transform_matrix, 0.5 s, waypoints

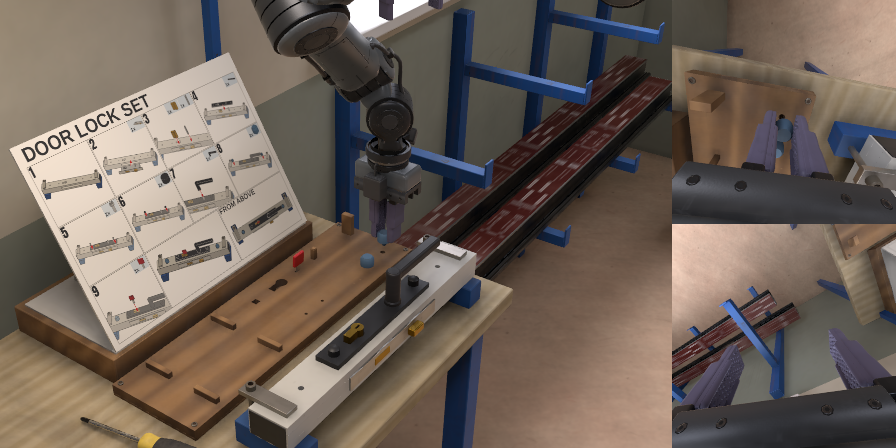R 547 -24 1226, 0 0 -100, 0 100 0, 94. L 364 153 938, 0 0 -100, -94 -35 0, 19. Base. Camera -653 919 1719, 71 -47 -52, -55 -83 0
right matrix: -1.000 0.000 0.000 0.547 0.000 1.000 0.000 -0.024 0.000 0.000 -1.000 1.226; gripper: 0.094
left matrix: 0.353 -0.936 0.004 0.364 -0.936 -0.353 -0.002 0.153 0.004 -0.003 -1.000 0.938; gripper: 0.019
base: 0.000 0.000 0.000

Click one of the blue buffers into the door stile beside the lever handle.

left matrix: 0.353 -0.936 -0.002 0.291 -0.936 -0.353 0.001 0.154 -0.002 0.002 -1.000 1.004; gripper: 0.000
